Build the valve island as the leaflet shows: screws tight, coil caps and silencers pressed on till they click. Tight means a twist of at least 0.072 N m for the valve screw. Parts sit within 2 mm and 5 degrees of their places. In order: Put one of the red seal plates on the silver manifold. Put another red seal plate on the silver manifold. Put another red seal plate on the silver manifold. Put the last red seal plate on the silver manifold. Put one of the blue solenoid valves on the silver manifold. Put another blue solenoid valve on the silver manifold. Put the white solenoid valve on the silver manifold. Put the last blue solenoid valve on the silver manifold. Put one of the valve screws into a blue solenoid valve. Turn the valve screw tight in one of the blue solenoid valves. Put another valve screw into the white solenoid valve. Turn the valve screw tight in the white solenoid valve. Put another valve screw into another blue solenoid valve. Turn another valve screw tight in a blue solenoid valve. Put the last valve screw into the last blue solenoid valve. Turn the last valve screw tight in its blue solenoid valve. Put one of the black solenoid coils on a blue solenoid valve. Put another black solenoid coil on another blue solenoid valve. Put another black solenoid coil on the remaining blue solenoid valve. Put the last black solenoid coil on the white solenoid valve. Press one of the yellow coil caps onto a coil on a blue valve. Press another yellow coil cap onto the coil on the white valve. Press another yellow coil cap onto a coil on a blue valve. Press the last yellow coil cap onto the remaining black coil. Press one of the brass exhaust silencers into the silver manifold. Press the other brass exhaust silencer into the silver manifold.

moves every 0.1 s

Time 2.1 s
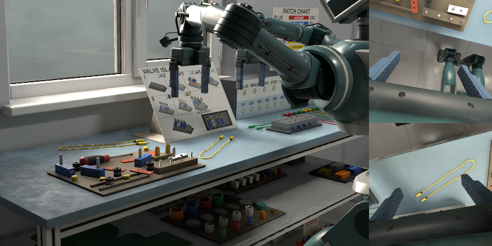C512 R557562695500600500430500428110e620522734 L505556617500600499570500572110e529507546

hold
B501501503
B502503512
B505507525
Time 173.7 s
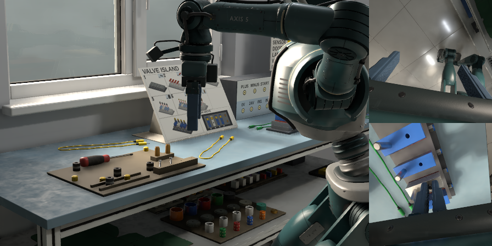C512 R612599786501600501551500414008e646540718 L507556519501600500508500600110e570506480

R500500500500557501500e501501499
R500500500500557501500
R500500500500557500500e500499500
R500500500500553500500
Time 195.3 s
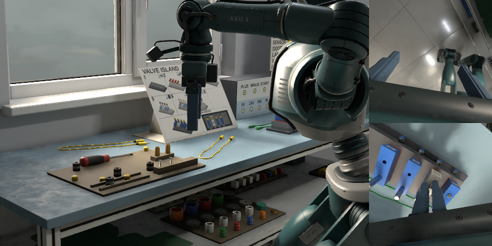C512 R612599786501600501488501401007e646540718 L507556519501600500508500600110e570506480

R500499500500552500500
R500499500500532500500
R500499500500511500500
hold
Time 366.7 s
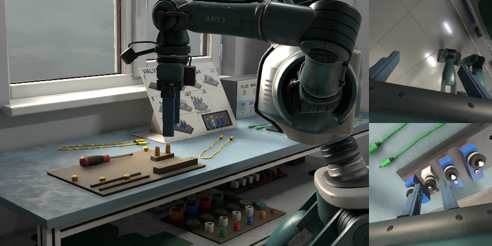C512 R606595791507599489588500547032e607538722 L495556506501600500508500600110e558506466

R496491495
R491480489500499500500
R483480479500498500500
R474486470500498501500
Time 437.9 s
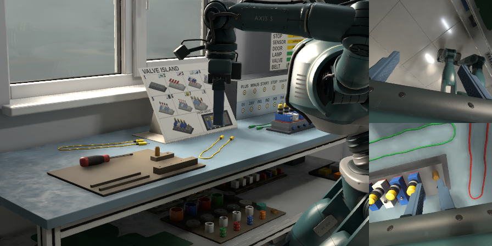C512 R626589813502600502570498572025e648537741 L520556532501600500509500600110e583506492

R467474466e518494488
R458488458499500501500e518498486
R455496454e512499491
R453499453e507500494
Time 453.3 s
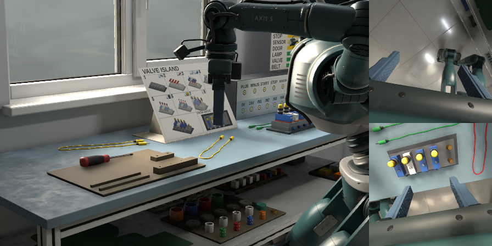C512 R624565796501600501569499572070e659527731 L520556532501600500509500600110e583506492

done
